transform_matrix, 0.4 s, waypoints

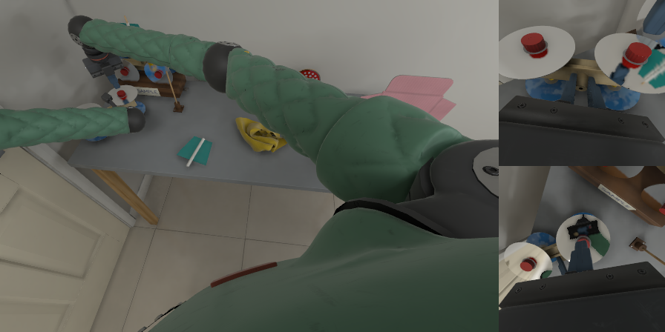R 1033 77 152, 10 1 -100, 15 -99 1, 0. L 971 136 68, 81 35 -48, 31 -94 -17, 20. Base. Camera 136 -29 748, 47 -25 -84, -46 -89 1
right matrix: 0.984 0.149 0.096 1.033 0.149 -0.989 0.009 0.077 0.096 0.006 -0.995 0.152; gripper: 0.000
left matrix: 0.504 0.309 0.806 0.971 0.010 -0.936 0.352 0.136 0.863 -0.170 -0.475 0.068; gripper: 0.020
base: 0.000 0.000 0.000

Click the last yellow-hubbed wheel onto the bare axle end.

right matrix: 0.984 0.148 0.097 1.031 0.148 -0.989 0.011 0.077 0.098 0.004 -0.995 0.172
left matrix: 0.501 0.310 0.808 0.969 0.009 -0.936 0.353 0.136 0.866 -0.170 -0.471 0.084; gripper: 0.000
